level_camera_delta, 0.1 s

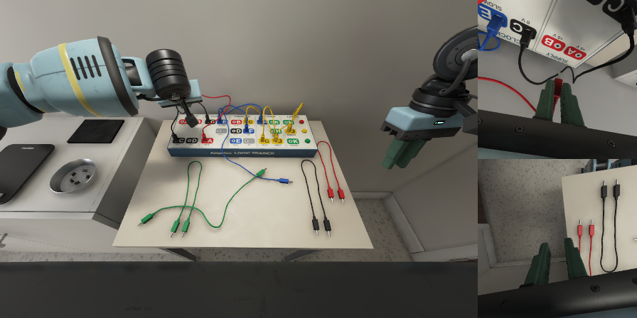R 351 307 215, 3 96 -29, -100 0 -9, 22. L -173 332 462, -16 76 62, -97 0 -25, 11. Base. Head 0 54. Camera 1264, 0 81 59, 100 0 0

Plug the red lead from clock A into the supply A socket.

R500500500 L499525502500500500489 B500500500
